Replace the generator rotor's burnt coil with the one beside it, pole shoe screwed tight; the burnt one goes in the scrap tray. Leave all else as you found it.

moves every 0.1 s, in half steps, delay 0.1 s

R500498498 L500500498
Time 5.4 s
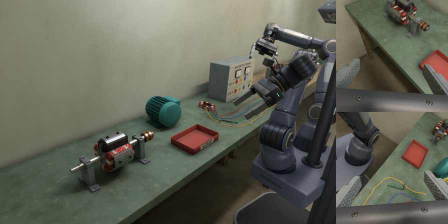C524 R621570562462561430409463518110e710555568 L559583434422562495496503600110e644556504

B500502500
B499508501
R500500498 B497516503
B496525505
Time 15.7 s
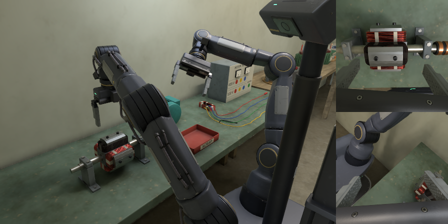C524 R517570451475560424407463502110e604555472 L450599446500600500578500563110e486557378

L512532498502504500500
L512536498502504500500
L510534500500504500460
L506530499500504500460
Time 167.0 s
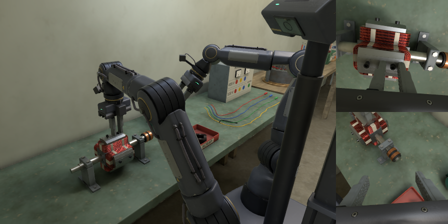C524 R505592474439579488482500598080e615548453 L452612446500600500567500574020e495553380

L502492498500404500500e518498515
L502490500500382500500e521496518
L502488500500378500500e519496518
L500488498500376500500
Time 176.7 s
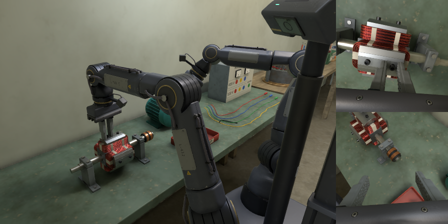C524 R505592474439579488482500598080e615548453 L444612438500600500447500415017e505552389

L502498498500382502500
L502498498502380500500
L502500498502382500500
L500498498500382500500e520512538
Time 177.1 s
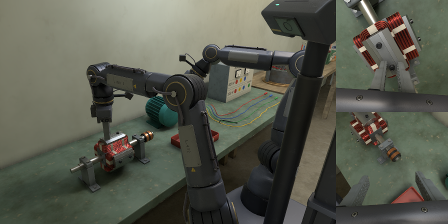C524 R506592474439579488482500598080e615548453 L444612438500600500529500404017e510553395

L500498498500378500500
L500498500500380500500
L502500498500378500500
L502498498500378500500e517520540
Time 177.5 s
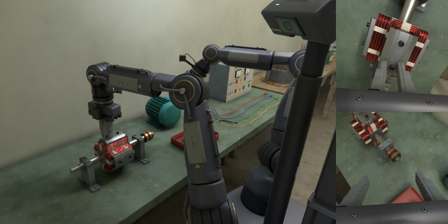C524 R506592474439579488482500598080e615548453 L444612438500600500591500459017e514556402

L500498498500378500500
L500498498500380502500
L500500498500380502500
L502500498502382500500
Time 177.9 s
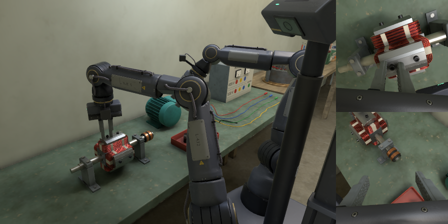C524 R506592474439579488482500598080e615548453 L444612438500600499590501544017e517560410

L500500498502386500483e508528536
L500498498500424500500
hold
hold
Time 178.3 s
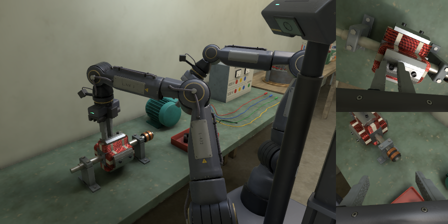C524 R506592474439579488482500598080e615548453 L444612438500600500545500589017e519565416

hold
hold
L502498498500508500500
L502500498500548500500
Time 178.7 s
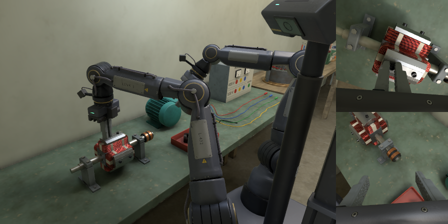C524 R506592474439579488482500598080e615548453 L444612438500600499546501589008e519565416

L502500498500592500500
L502500498500616500500
L502500498500622498500e488478465
L502500498500622498500
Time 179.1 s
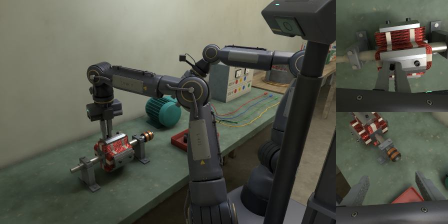C524 R506592474439579488482500598080e615548453 L444612438499600499590501544008e518561411

L502500498500622498500
L502500498500622498500
L502500498500620498500
L502500498500620500500e483488471
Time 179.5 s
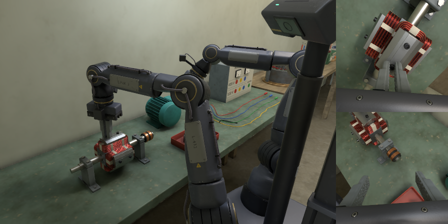C524 R506592474439579488482500598080e615548453 L444612438499600500592500460008e515556403

L502500498500620500500
L502500498500622500500
L502500498500622498500
L502500498498622498500
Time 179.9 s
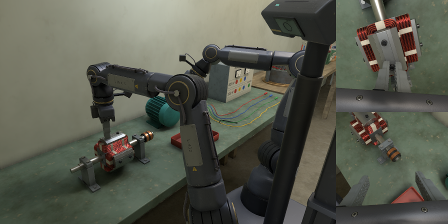C524 R506592474439579488482500598080e615548453 L444612438499600500529500404008e511554396

L502500498498622500500e479494478
L502500498500620500500
L502500498500622500500
L502500498500620500500
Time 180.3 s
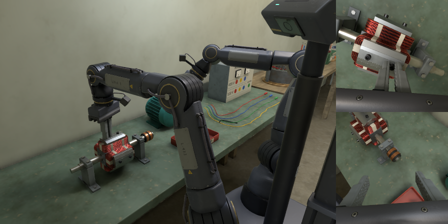C524 R505592474439579488482500598080e615548453 L444612438499600500446500416008e507552390

L502500498498622498500
L502500498498618500500e484502489
L502500498500622500500
L502500500500620500500
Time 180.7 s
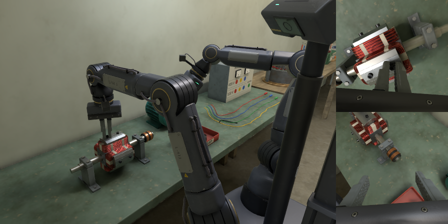C524 R505592474439579488482500598080e615548453 L444612438499600500401499486008e503552386

L502500498500622500500
L502500498500620500500
L502500498500622498500
L502500498498622498500
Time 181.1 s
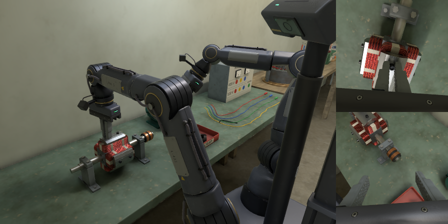C524 R505592474439579488482500598080e615548453 L444612438499600500425499567008e499552382

L502500498498620500500e489502494
L502500498500620500500
L502500498500620500500
L502500498500620500500
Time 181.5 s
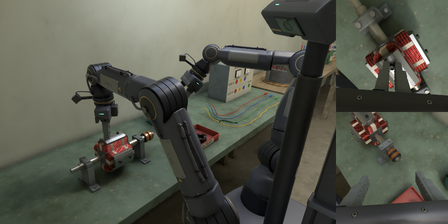C524 R505592474439579488482500598080e615548453 L444612438499600500502500600008e496553379

L502500498500612498510
L502500498500574498509
L502500498500530500500
hold
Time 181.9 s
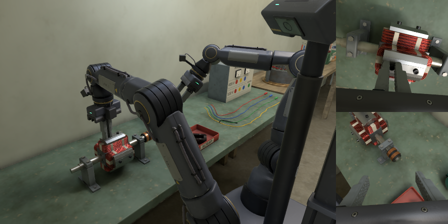C524 R505592474439579488482500598080e615548453 L444612438500600500562500579008e493553377

hold
hold
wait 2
L502498500500452500500
L502498500500404500500e513498517
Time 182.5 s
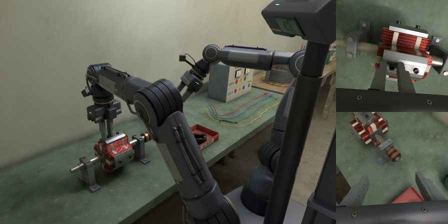C524 R505592474439579488482500598080e615548453 L444612438500600500562500578017e493553377

L502498500500380500500
L500498498500380500500
L500498498500380500500
L500498498500378502500
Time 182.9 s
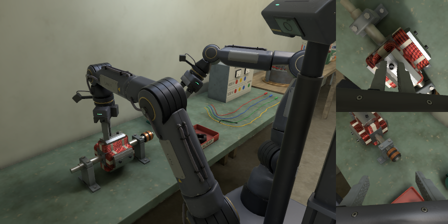C524 R506592474439579488482500598080e615548453 L444612438500600500492500600017e496553379

L502498500500380502500
L502498498500378500500e519496520
L500500498502378500500
L502498498500380500500
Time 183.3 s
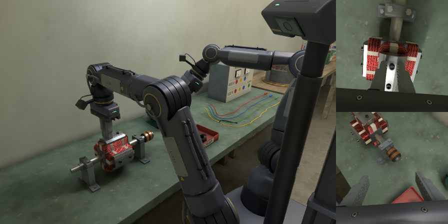C524 R505592474439579488482500598080e615548453 L444612438500600500419500558017e499552382

L502498498500378500500
L502498500500380500500
L500500498500378500500e520502524
L500500498500378502500
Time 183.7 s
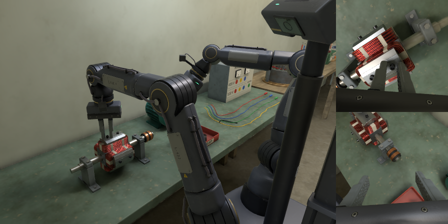C524 R505592474439579488482500598080e615548453 L444612438500600500403500476017e502552386

L502498498500378502500
L502498498500380500500
L500498498502380500500e519506530
L500498500502382500500
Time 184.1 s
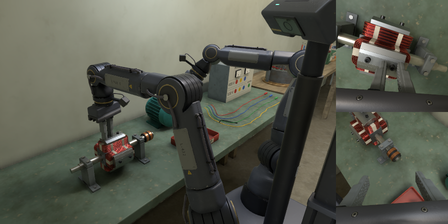C524 R506592474439579488482500598080e615548453 L444612438500600499456499410017e507552390

L502498500500378500500
L502498498500378500500
L500500498500380500500
L500498498500378500500e522514536
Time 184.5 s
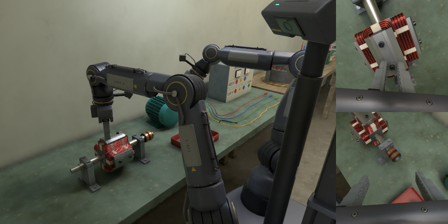C524 R506592474439579488482500598080e615548453 L444612438500600500538500408017e511554396

L500498498500378500500
L502498498500380502500
L502500498500378502500
L500500498502380500500
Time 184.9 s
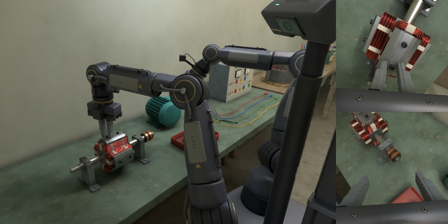C524 R506592474439579488482500598080e615548453 L444612438500600499596500471017e515557404

L500498498502378500500e513524541
L500498498500380500500
L502498500500380500500
L500500498500386500483
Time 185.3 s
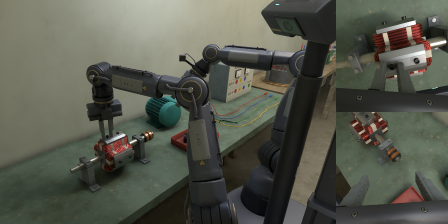C524 R506592474439579488482500598080e615548453 L444612438500600500585500553017e518561411

L501500496500428500500
hold
L502498498500496500500
hold
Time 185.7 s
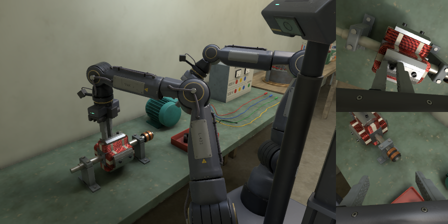C524 R506592474439579488482500598080e615548453 L444612438500600500545500589009e518564416

hold
L502498500500508500500
L502498498500548500500
L502498498500592500500e494484477
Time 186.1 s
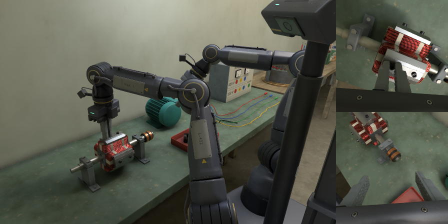C524 R505592474439579488482500598080e615548453 L444612438500600500547500588009e519564415

L502498498500618500500
L502498500500622500500
L502498500500624498500
L502498500500620498500e483480467
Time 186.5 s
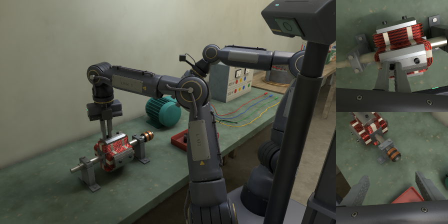C524 R506592474439579488482500598080e615548453 L444612438499600499594501534009e517560409

L502498500500622498500
L502498500500620498500
L502498500500620498500
L502498500502620498500e481488466
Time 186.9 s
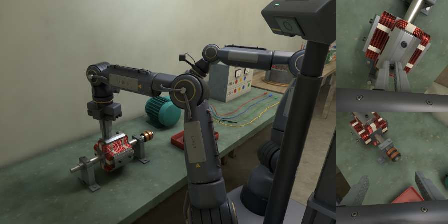C524 R505592474439579488482500598080e615548453 L444612438500600499587500450009e514556402

L502498498502622498500
L502498498500622500500
L502498498500620500500
L502498500500620498500
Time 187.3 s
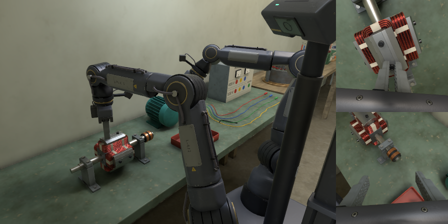C524 R505592474439579488482500598080e615548453 L444612438499600499518500402008e510553395

L502498498500622498500e479496478
L502498498500620500500
L502500498500618500500
L502500498500620500500
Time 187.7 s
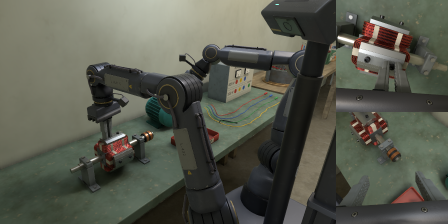C524 R505592474439579488482500598080e615548453 L444612438499600500437499422008e506552389

L502500498500620500500
L502500498498622500500
L502500498498622500500e484504489
L502500498500620498500
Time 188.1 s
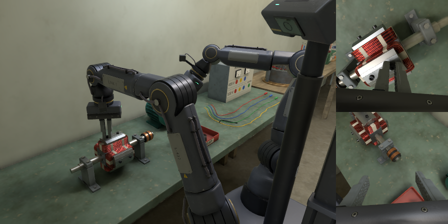C524 R506592474439579488482500598080e615548453 L444612438499600500400499497008e502552384

L502500498500620498500
L502500498500620500500
L502500498500620500500
L502500498500622500500
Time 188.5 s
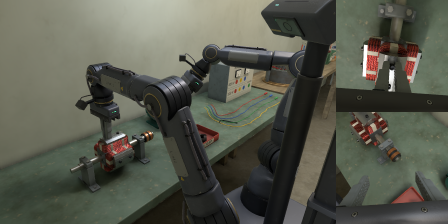C524 R505592474439579488482500598080e615548453 L444612438500600500432500574008e498552381

L502500498500620500500e489502494
L502500498500620500500
L502500498498620500500
L502500498498612500510
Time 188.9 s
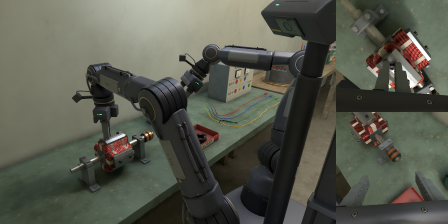C524 R505592474439579488482500598080e615548453 L444612438499600500513500599008e496553378

L502500500500572500509
L502500500500530498500
hold
L500498498500500500500
